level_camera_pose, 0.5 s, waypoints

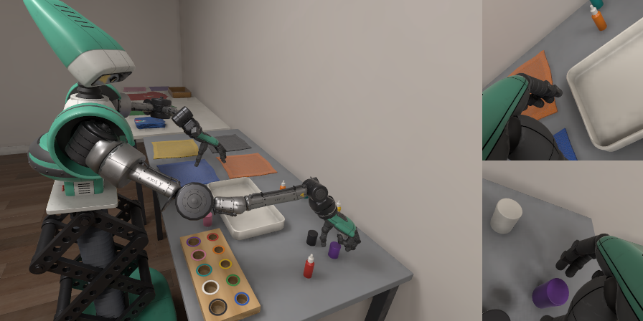R 326 579 645, -1 100 -1, 100 1 -8, 57, tips 15 9 125, 24 82 125, 6 81 125, -10 41 66, -21 39 60. L -103 482 995, 0 100 0, -91 0 -42, 96, tips 15 12 123, 21 -106 124, 4 -106 125, -13 -107 122, -28 -104 102. Base. Camera 1446, 2 43 90, 100 -5 0
R582645411499600499600501492057t500500500i500500500m500500500r500500500l500500500 L474620499500600500409500458096t500500500i500500500m500500500r500500500l500500500 B500500500

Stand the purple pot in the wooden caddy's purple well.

R581647411499600499600501492040t500509499i500494500m500495500l500500499
